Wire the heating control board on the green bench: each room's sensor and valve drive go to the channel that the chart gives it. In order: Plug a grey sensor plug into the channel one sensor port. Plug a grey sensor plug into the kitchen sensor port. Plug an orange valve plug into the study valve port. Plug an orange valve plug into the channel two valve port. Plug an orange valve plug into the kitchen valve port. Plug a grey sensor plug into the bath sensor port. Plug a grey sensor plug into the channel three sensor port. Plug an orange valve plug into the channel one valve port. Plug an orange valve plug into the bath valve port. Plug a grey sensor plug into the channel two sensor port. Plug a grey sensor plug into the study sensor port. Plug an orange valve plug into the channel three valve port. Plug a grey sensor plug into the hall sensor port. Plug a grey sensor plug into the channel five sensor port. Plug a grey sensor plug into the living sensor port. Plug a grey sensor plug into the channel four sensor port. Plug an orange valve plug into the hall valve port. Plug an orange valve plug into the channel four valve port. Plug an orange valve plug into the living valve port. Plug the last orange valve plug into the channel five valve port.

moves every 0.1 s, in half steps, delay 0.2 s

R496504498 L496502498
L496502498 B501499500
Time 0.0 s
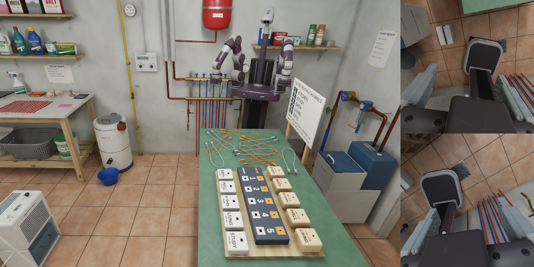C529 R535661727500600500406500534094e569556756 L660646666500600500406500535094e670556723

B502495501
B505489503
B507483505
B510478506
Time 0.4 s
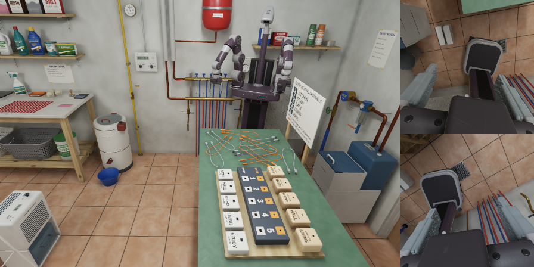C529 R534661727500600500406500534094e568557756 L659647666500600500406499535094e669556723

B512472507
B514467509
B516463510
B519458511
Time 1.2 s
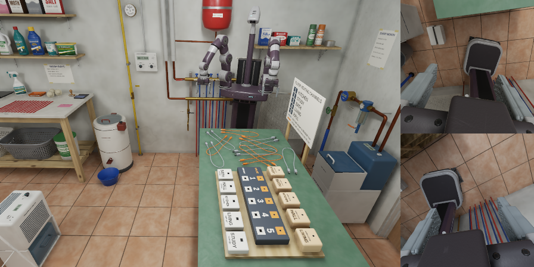C529 R505661719500600500404500529094e540557750 L633646665500600500405500530094e643556723

B527439516
B528436517
R515490509 B529434518
B530434518
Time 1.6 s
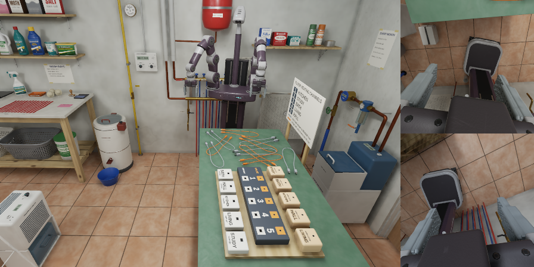C529 R481663711501600501403501525094e515556745 L611647662500600501404500526094e619556722

B530433519
B531432519
B531431519
B531431518
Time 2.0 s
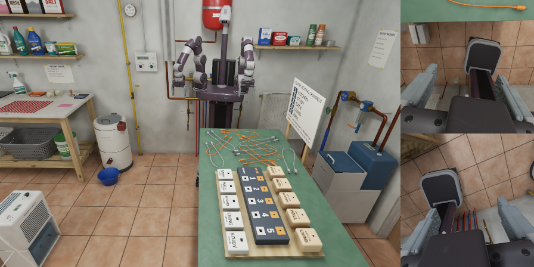C529 R452661701500600500402500519094e488556738 L585647660499600500402499520094e590555720

B531431518
B531433518
B531434517
B531437516
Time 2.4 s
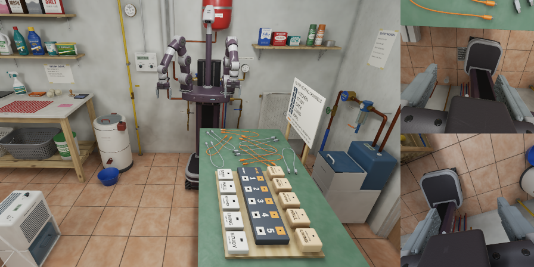C529 R422662687500600500401500513094e457556728 L557647655500600501401500515094e561556716

B529439515
B526442516
B524445516
B522448515
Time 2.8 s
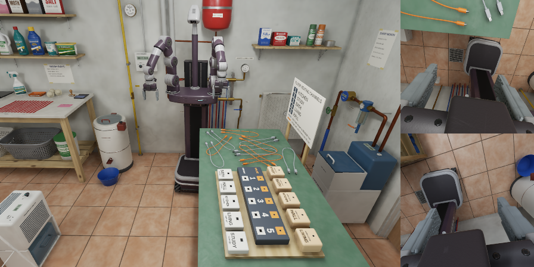C529 R401661677500600500400500509094e431555718 L538647650500600500401500510094e534555710

B520451514
B518456512
B517461511
B515466510
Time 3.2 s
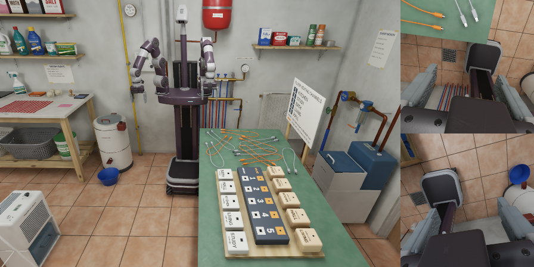C529 R377662663501600500400501505094e407556705 L515647642500600501400500506094e512556703

B513471508
B510476506
B508481505
B506486504
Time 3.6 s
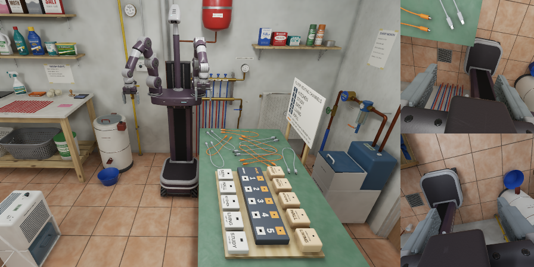C529 R366662656500600500400500502094e393556698 L504647639500600500400500503094e498556699

B503492502
hold
hold
hold
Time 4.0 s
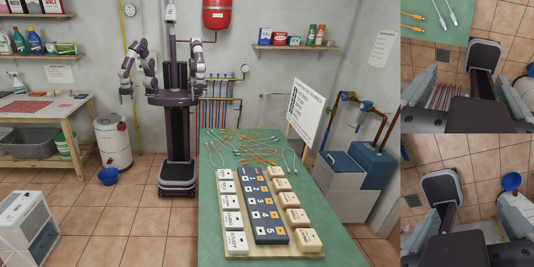C529 R361662653500600500400500501094e387556695 L499647637500600501400500502094e492555697

hold
hold
hold
B503500500
